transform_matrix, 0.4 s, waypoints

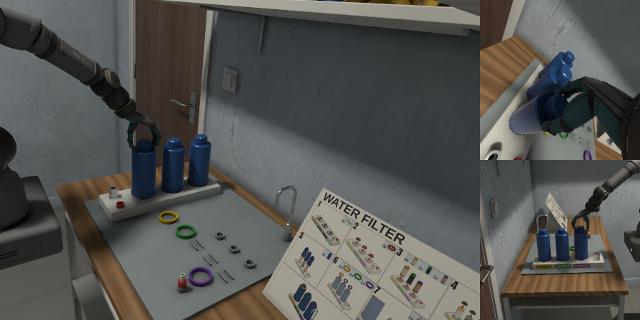R 450 94 225, -1 0 -100, 98 -21 -1, 53, tips 13 7 104, 20 72 105, 5 72 105. Base. Camera 66 -805 608, 61 69 -39, 78 -62 12
matrix: 0.211 0.977 -0.014 0.450 0.977 -0.212 -0.004 0.094 -0.007 -0.013 -1.000 0.225; gripper: 0.053; thumb: 0.013 0.007 0.104; index: 0.020 0.072 0.105; middle: 0.005 0.072 0.105
base: 0.000 0.000 0.000

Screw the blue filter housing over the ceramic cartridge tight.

matrix: -0.331 0.944 -0.001 0.452 0.944 0.331 -0.002 0.093 -0.002 -0.001 -1.000 0.226; thumb: 0.013 0.006 0.104; index: 0.020 0.071 0.105
